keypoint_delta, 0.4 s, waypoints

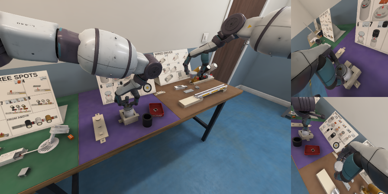R 284 226 600, 1 100 0, -82 1 58, 41, tips 21 27 153, 33 88 154, 9 88 154. L -99 362 451, 0 100 -1, 100 0 9, 10, tips 25 -36 134, 26 -77 136, 9 -55 84. Base. Camera 1261, 0 56 83, 100 0 0

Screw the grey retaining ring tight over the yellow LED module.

R500500500488499508512499491t501511498i499495499m500496499 L498501503488500487512500511t501496498i501504498m500500498 B500500500
